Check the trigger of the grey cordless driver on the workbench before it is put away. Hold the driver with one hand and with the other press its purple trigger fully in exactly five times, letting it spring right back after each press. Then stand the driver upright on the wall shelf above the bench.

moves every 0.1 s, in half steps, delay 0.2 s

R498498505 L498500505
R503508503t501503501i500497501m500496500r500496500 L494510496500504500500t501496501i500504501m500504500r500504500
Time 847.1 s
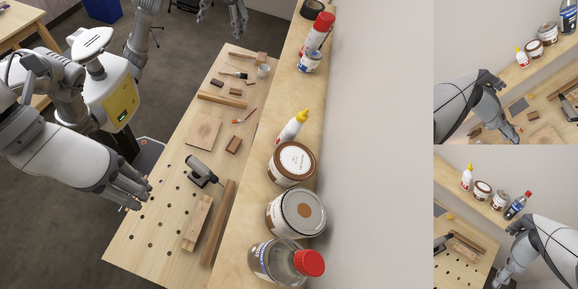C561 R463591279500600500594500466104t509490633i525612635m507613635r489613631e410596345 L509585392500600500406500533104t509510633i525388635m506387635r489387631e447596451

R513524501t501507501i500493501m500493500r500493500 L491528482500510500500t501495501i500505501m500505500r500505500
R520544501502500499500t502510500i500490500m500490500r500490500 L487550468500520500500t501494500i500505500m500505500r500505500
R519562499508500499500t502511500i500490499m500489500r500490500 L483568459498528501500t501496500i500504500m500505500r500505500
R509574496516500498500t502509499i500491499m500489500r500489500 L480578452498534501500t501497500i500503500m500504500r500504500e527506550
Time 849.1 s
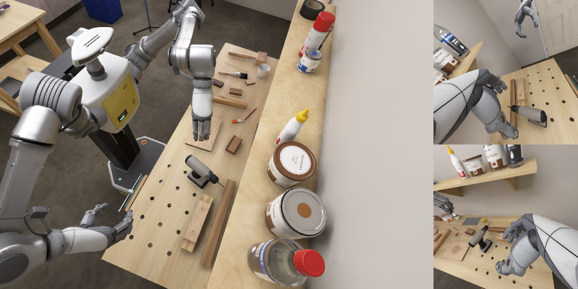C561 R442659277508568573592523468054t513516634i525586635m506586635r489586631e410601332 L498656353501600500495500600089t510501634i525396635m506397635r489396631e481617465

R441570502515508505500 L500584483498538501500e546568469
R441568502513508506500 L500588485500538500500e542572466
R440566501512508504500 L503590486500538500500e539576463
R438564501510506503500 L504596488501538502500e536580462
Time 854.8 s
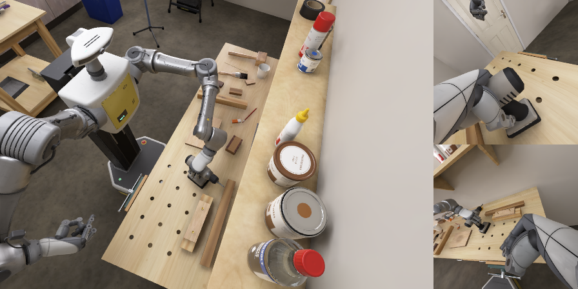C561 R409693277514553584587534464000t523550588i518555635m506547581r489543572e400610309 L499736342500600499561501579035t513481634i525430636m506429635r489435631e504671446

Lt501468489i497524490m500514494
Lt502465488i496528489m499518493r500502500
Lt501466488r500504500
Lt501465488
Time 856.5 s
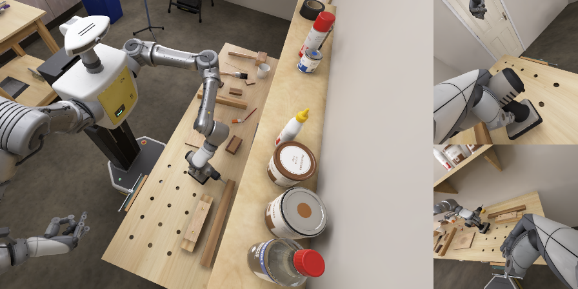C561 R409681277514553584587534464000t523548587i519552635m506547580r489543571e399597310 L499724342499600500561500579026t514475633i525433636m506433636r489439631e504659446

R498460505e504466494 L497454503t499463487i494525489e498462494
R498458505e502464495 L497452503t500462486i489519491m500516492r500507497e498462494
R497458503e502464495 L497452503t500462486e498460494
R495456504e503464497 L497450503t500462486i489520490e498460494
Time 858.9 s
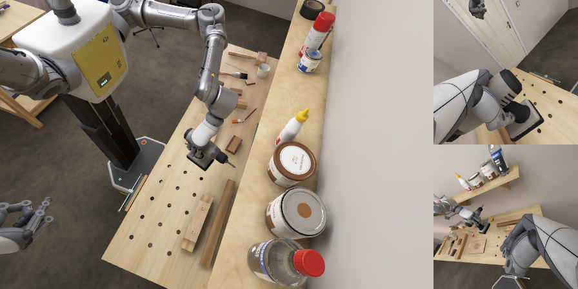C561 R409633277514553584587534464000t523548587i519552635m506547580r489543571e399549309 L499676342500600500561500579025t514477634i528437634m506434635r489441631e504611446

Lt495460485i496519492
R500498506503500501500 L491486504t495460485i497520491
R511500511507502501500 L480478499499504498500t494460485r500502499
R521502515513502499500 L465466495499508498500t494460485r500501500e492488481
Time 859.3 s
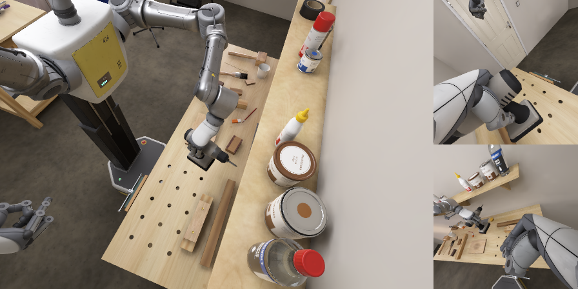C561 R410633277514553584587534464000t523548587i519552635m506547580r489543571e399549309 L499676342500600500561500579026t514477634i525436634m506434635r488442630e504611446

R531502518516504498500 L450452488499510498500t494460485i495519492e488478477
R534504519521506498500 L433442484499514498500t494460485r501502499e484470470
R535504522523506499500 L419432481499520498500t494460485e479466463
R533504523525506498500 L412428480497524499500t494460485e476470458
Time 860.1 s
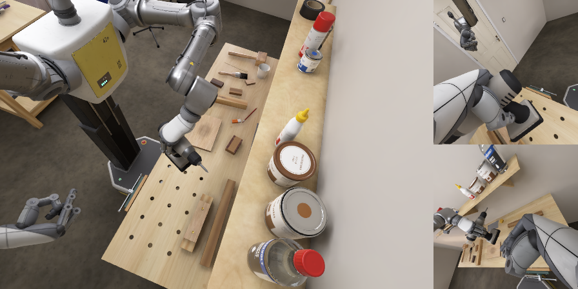C561 R422634282519530593585542469000t523548587i519552635m506547580r489543571e404554306 L478659335500600500575500566025t514477634i526437635m506434635r489442630e498601436

R531502528523506499500e478506483 L414428479500524500500t493460485r500502499e457474442
R530502531523506499500e492510486 L414430479497522499500t493460485e454474445
R533502534523506499500 L424438483497518499500t493460485e457476453
R537500537523506497500 L442448489497514499500t493460485r500503499e463480463
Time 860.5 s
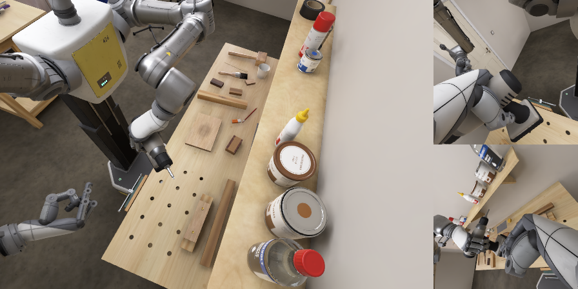C561 R429634287523512597585547475000t523548587i519552635m506547580r489543571e401555303 L460645330500600500586500551025t514477634i526437635m506434635r489442630e491595425

R541498544516506498500 L458458493497508499500t493460485e470486469
R543498547511504500500 L472470496498504501500t492460484e478492477
R538494545 L486482502500502500500t492460484e485496484
R527494541 Lt492460484r500502499e493500492
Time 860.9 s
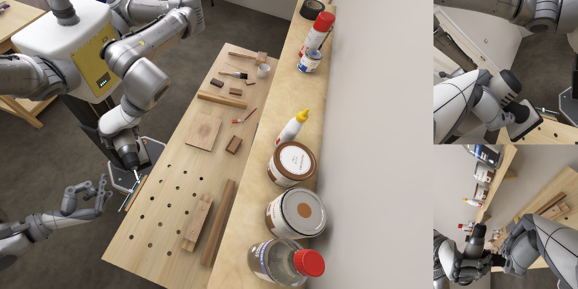C561 R437635294526494596584550480000t523548587i519552635m506547580r489543571e403557303 L445634325501600500592500540025t514477634i526437635m506434635r489442630e483590418

R517494532 Lt492460485
R509494522 L497492503497500499500t492461485
Lt492461485r500503499
R498498505 Lt492461485
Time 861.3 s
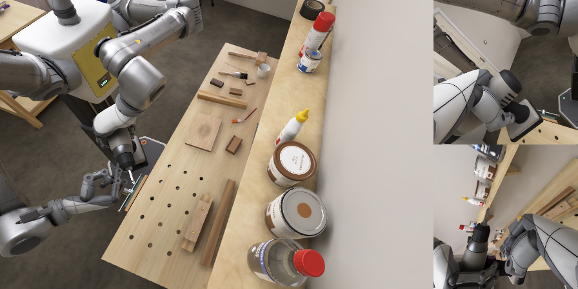C561 R446634303527491596584551481000t523548587i519552635m506547580r489543571e407555307 L443633324500600501592500539025t514477633i526437635m506434635r489442630e482590416

Lt492461485
L498492505497500499500t492460485
L499490507t492460485
Lt492460485
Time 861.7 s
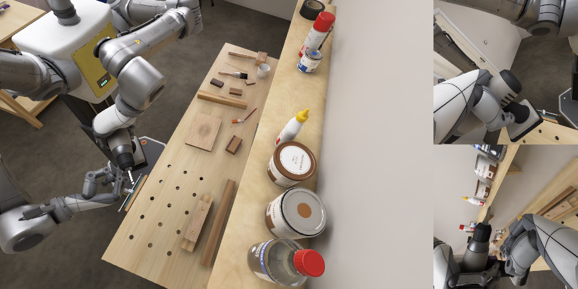C561 R446634303527491596584551481000t523548587i519552635m506547580r489543571e407554307 L442633324500600500592500539025t514477633i526437635m506434635r488442630e482590416

R497496508 Lt492461485
Lt492460485
Lt492460485
Lt492460485
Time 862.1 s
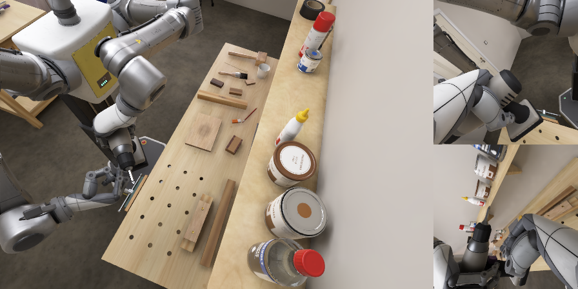C561 R446634304527491596584551481000t523548587i519552635m506547580r489543571e407554307 L443633324500600500592500539025t514477633i526437635m506434635r488442630e482590416

Lt492460485
R498496505 Lt492460485
R503492514502498499500 Lt492460485
R512490525506494500500 Lt492460485
R516488530508492499500 Lt492460485
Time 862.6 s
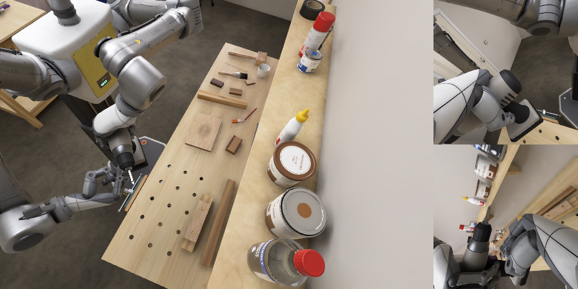C561 R446634304527491596584551481000t523548587i519552635m506547580r489543571e407554308 L442633324500600500592500539025t514477633i526437635m506434635r488442630e482590416

R514488529507492497500 Lt492460485
R504492526506496498500 Lt492460485
R493496525 Lt492460485
R485496528 Lt492460485
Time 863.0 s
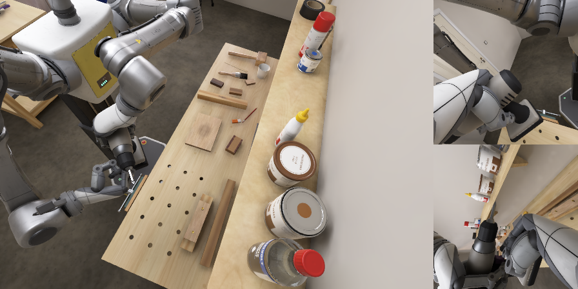C561 R450632309522485596585551488000t523548587i519552635m506547580r489543571e409554309 L443633324500600500592500539025t514477633i526437635m506434635r488442630e482590416

R481494534 Lt492460485
R484494535e495494504 Lt492460485
R485496532500498500500e494496502 Lt492460485r501502499
R489496526i500499499 Lt492460485
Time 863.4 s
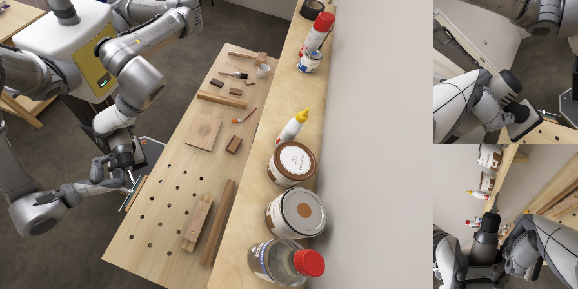C561 R447631313523485596585551488000t523548587i519553635m506547580r489543571e409552310 L442633324500600500592500539025t514477633i526437635m506434635r488442630e482590416

R492496523i500497499 Lt504459485i496520491m500512495r500501500
R494496522 Lt504459485
Ri500491497 Lt504460485
Ri500495498 Lt504460485r500499500
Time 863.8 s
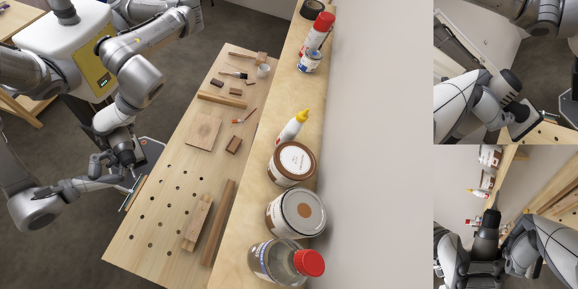C561 R446631316523485596585551488000t523548587i518557636m506547580r489543571e407551311 L442633325500600500592500539025t514477633i527436635m506434635r489443630e483590417

Ri500493498 Lt504460485
Lt504460485
R500498515i500495498 Lt504460485r500503499
R506498500i501493498 Lt504460485
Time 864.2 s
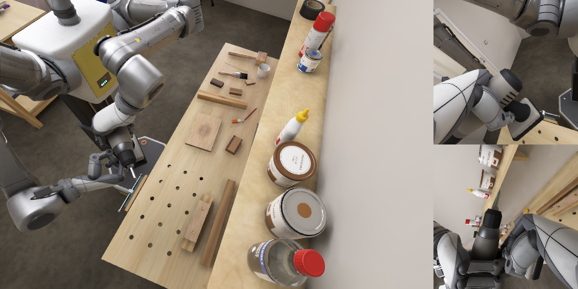C561 R445631316523485596585551488000t523548587i518556636m506547580r489543571e407551311 L442633325500600500592500539025t514476633i528436635m506434636r489442630e483590417

R512498487i501493498 Lt504461485
R512498482i501492498 Lt504460485r500501500
R505498491i501492497 Lt504460485
R492496516i500496499 Lt504460485
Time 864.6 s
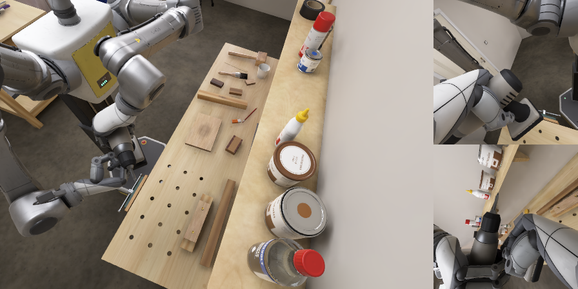C561 R448631313522485596585551489000t523548587i518553635m506547580r489543571e408552310 L442632324500600500592500539025t514476633i528436635m506434636r489443630e482590417

R482496535i500501500 Lt504460485r500500499
R481494538 Lt504460485
R485494532i500502501 Lt504460485r500501499
Ri500499500 Lt504460485r500503499
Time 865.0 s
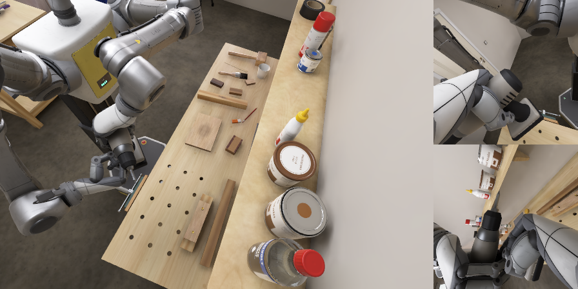C561 R446631315522485596585551488000t523548587i519549633m506547580r489543571e408552311 L442633325500600500592500539025t514476633i528436635m506434636r489442630e482590417

R500498515i500499500 Lt504461485r500502499
R508500499i499500500e503506492 Lt504461485
R513500488e504510488 Lt504461485r500502500
R513498484 Lt504461485
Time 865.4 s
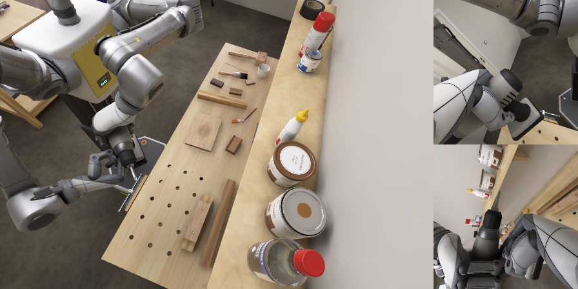C561 R446631316522485596585551488000t523548587i519551634m506547580r489543571e408551311 L442633325500600500592500539025t514476633i528436635m506434636r489443629e483590417

L497490503t504460485
R492496518 Lt504460485r500501500
R482494535 Lt504461485
R482494535 Lt504461485
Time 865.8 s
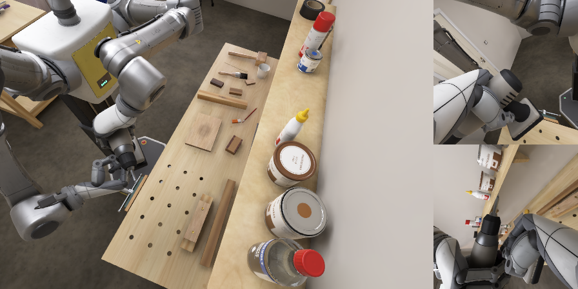C561 R448631312522484596585551489000t523548587i519552635m506547580r489543571e409553310 L442633324500600500592500539025t514476633i528436635m506434636r488443630e482590416

R486496529i500499500 Lt504461485r500500499
Lt504461485r500499500
R499498513i501497499 Lt504461485r500501500
R507498497i501496499 Lt504461485r500503499
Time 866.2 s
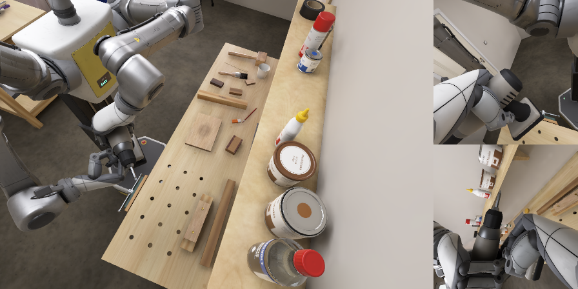C561 R445631316523485596585551488000t523548587i518554635m506547580r489543571e408551311 L441633325500600500592500539025t514476633i528435635m506434636r488442630e483590417

R512500487i500496499 Lt504461485
R512498482i500496499 Lt504461485r501500500
Ri500496499 Lt504461485
R492496516i500499499 Lt504460485r500501500
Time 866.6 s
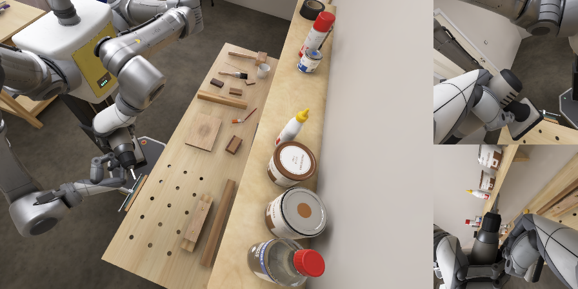C561 R448631313522485596585551489000t523548587i519552635m506547580r489543571e409552310 L442633324500600500592500539025t514476633i528436635m506434636r488443630e482590417

R482496535i500501500e493494505 Lt504461485
R483494537e493492505 Lt504461485
R486494529 Lt504461485r500500499
R492496523i499502501 Lt504461485
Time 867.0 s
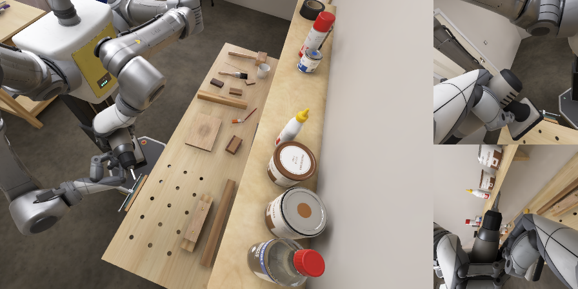C561 R446631315522485596585551488000t522548587i519550634m506547580r489543571e408552311 L442633325500600500592500539025t514476633i528435635m506434636r488442630e482590417

R499500513i499502501 Lt504461485r500501500
R507500497i499503501 Lt504461485r500502499
R512500487i500501500 Lt504461485
R512498482 Lt504461485r500502499
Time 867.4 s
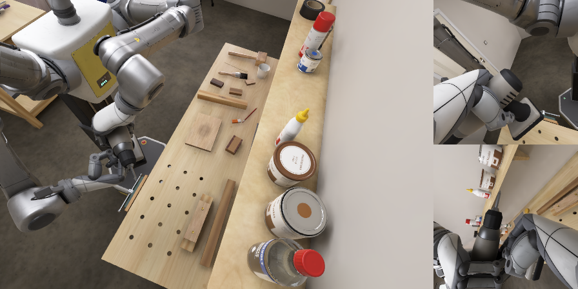C561 R446631316522485596585551488000t523548587i518552635m506547580r489543571e408551311 L442633325500600500592500539025t514476633i528435635m506434636r488442630e483590417

Ri500499500 Lt504461485
R492496518i500498500 Lt504460485
R482496535 Lt504461485
R482494535i500499500 Lt504461485
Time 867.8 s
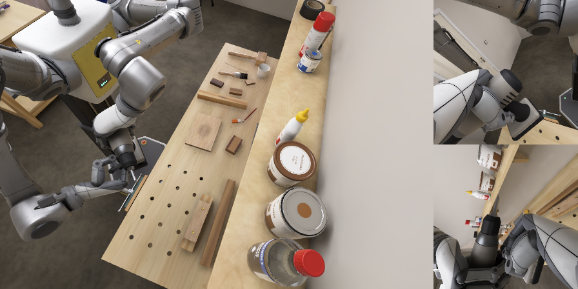C561 R448631313522484596585551489000t523548587i518552635m506547580r489543571e409553310 L442633324500600500592500539025t514476633i528436635m506434636r488443630e482590416

R486494529 Lt504461485
R492496523 Lt504461485
R499498513 Lt504461485
R507500497 Lt504461485
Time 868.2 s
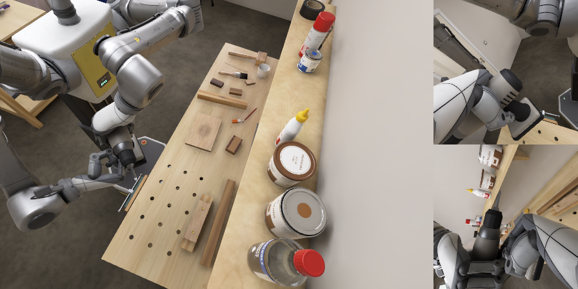C561 R445631317523485596585551488000t523548587i518555635m506547580r489543571e408551311 L441633325500600500592500539025t514476633i528435635m506434636r488443630e483590417

R513500484i501496499e505514485 Lt504461485
R515498474i501496499e504516483 Lt504461485
R515498472i500496499e506518483 Lt504461485r501502499
R511498478i500499500 Lt504461485
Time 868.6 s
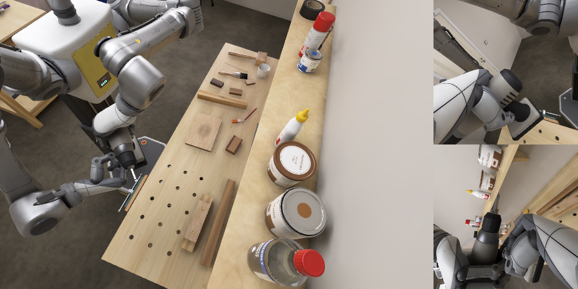C561 R448631313522484596585551489000t523548587i519552635m506547580r489543571e408552310 L442633324500600500592500539025t514476633i528435635m506434636r488443630e482590417

R506498487i500501500 Lt504461485
Lt504461485
Lt504461485
Ri500499500 Lt504461485
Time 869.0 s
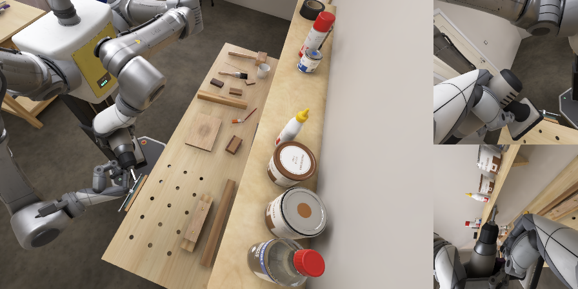C561 R450632308521485596585551489000t523548587i519550634m506547580r489543571e409554308 L442633324500600500592500539025t514476633i528435635m506434636r489443630e482590416

Lt504461485
Ri499500500 Lt504461485
Ri500501500 Lt504461485
R497498503 Lt504461485
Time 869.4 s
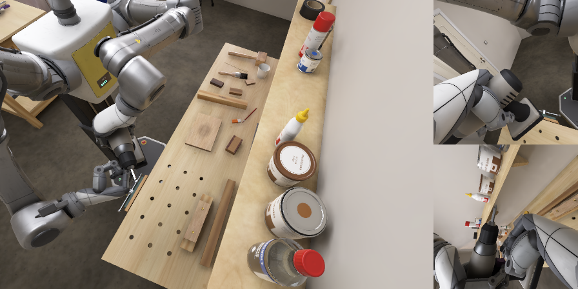C561 R450632308522485596585551489000t523548587i519551634m506547580r489543571e409554308 L442633324500600500592500539025t514476633i528435635m506434636r489443630e482590416

Lt504461485
R497498503 Lt504461485
Lt504461485
Ri499502501 Lt504461485
Lt504461485
R489500494 Lt504461485
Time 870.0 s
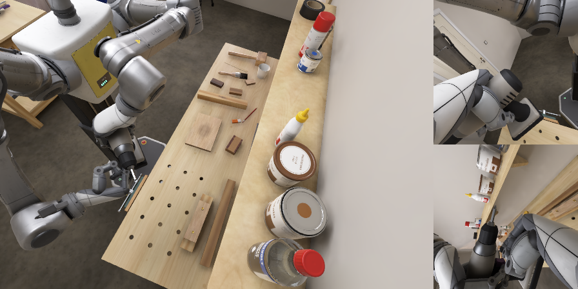C561 R450632308522485596585551489000t522548587i519549634m506547580r489543571e409555308 L442633324500600500592500539025t514476633i528435635m506434636r489443630e482590416

R481506480 L498490505t504461485
R468512463 L499480507t504461485
R459514452 L500466511497498499500t504461485e496484500
R449516447 L502446516497490499500t504461485e497470514
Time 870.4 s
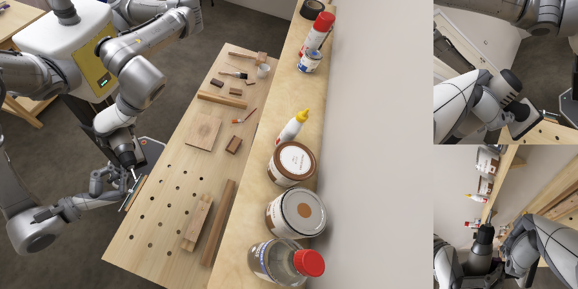C561 R448633304522485596585551489000t523548587i519551634m506547580r489543571e408556306 L442632324500600500592500539025t514476633i528435635m506434636r489443630e482590416

R445516449 L505428524499484498500t504461485e498458527
R448516456 L516410534498476496500t504461485e499446539
R453512465 L527398541498468496500t504461485e498436555
R462510476e464524469 L538400547497462499500t505461485e499438561
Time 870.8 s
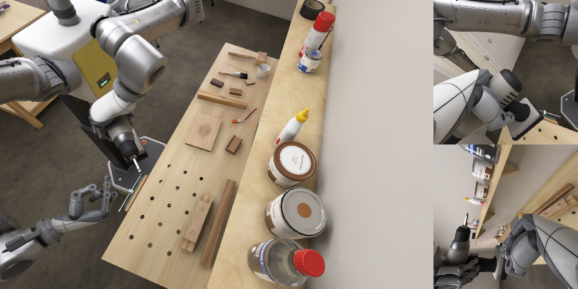C561 R438637292522484596585551489000t523548587i519551634m506547580r489543571e404562298 L444621327500600500589500546025t514476633i528435635m506434636r489443630e482584420

R472506485e450514473 L545408547497462499500t505461485e499444561
R483502494e462510481 L551420546498462496500t505461485e498452559
L557428544498462496500t505461485e497458555
L562438542499462498500t505461485e497464555
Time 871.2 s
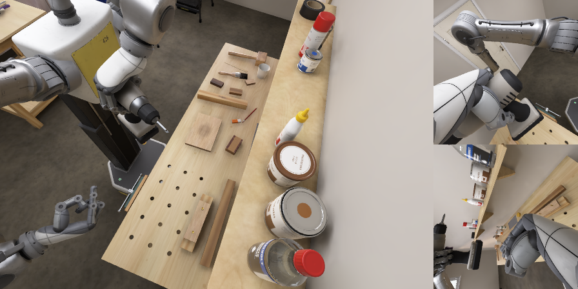C561 R431640286522484596585551489000t523548587i519551634m506547580r489543571e395566291 L453603336501600499573500569025t514476633i528435635m506434636r489443630e483571435

L565444543499462498500t505461485e495468552
L567452544498462496500t505461485e494472550
L567458542498462496500t505461485e493476546
L569464541498462496500t505461485r499502500e493478542
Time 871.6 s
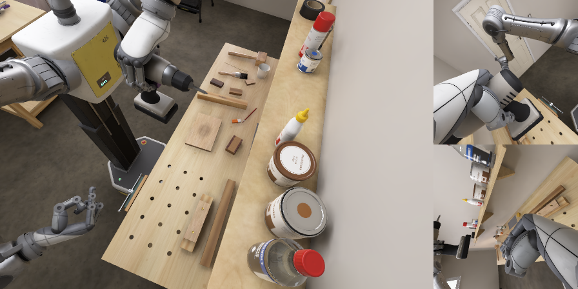C561 R430640286522484596585551489000t523548587i519551634m506547580r489543571e394566291 L467591344501600500550500587025t514476633i528435635m506434636r489443630e483563449

L570468541500462496500t505461485e493482537
L570474539500462496500t505461485e493484531
L571478536500462496500t505461485r500501500e492486527
L574482535500462496500t505460485r500499500e492488523
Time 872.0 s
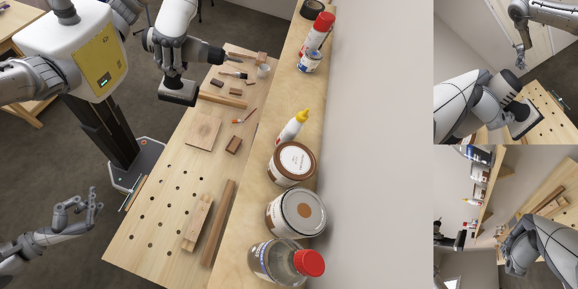C561 R430640286522485596585551489000t523548587i519551634m506547580r489543571e394566291 L481586351502600500527499596025t514476633i528435635m506434636r488443630e482558460

L574484535498462496500t505461485e493490520
L574488535498462496500t505461485r500501500e495494515
L576492534500462494500t505461485r501504499e495496509
L576494532500464496500t505461485r501503499e496496502
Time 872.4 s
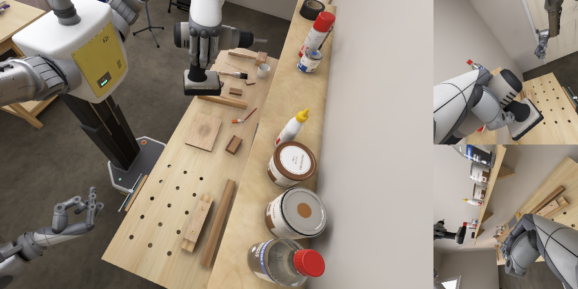C561 R430640286522485596585551489000t523548587i519551634m506547580r489543571e394566291 L498584358503600501498499600025t514476633i528435635m506434636r488442630e481555467

L577496529500462496500t505461485r500500499e498496496
L578500527500462496500t505461485e499498492
L580502528500462496500t505461485r500502499e500500485
L582506527500462496500t505461485r500503499e504506479
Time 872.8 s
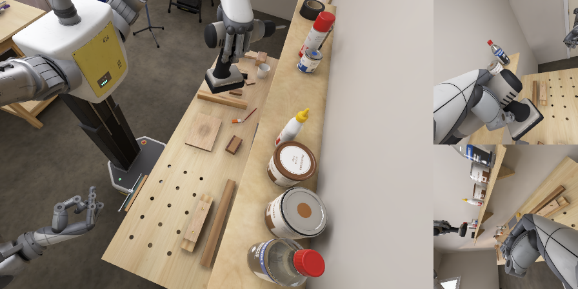C561 R430640286522485596585551489000t523548587i519551634m506547580r489543571e393566291 L517584365504600502466500594025t514476633i528435635m506434636r489442630e480555470

L583510525500462496500t505461485e506508472
L586514521500462496500t505461485e509512464
L589516518502462495500t505461485e512516456
L592522514502462495500t505461485e517524446
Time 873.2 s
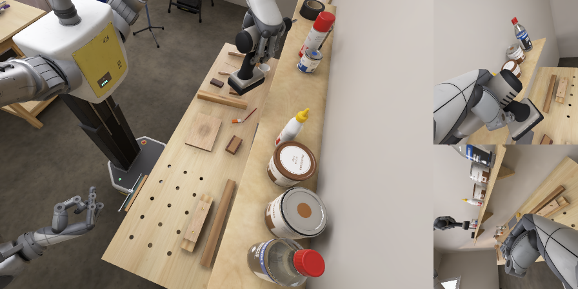C561 R430640286522485596585551489000t523548587i519551634m506547580r489543571e393566291 L534587370504600502444500583025t514476633i528435635m506434636r488443630e481555469

L594526509500462496500t505461485e519532434
L597534504500464496500t505461485e522542420
L594538497502466495500t504461485i494520491e523556407
L578540490503476497500t504461485e521566403
